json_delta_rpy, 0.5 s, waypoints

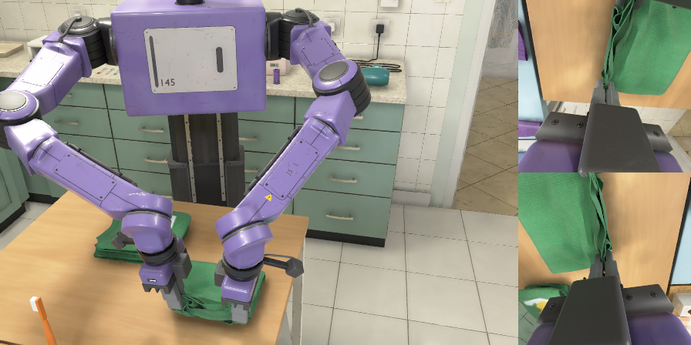R 511 -40 843, -9 12 -99, 95 -30 -13, 8. L 558 82 845, -14 -5 -99, -95 30 12, 6. Base. Camera 1202 82 1504, -87 5 -49, 7 100 -2

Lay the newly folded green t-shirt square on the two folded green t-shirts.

{"right": {"position": {"x": -96.8, "y": 30.0, "z": 167.0}, "rotation": {"roll": -1.7, "pitch": -5.2, "yaw": -0.1}, "grip": 0.09}, "left": {"position": {"x": -101.0, "y": 33.4, "z": 167.8}, "rotation": {"roll": -1.4, "pitch": -5.0, "yaw": -0.2}, "grip": 0.04}}
